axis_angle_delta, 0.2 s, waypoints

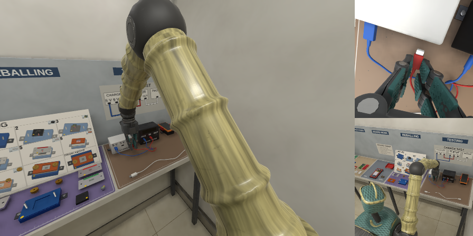R 809 -207 57, 0 0 -100, 3 -100 0, 15. Base. Camera 127 -53 475, 77 -53 -36, -57 -82 0

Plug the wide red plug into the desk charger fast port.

position: 0.7 0.2 -0.1; gripper: 0.0
base: 0.0 0.0 0.0
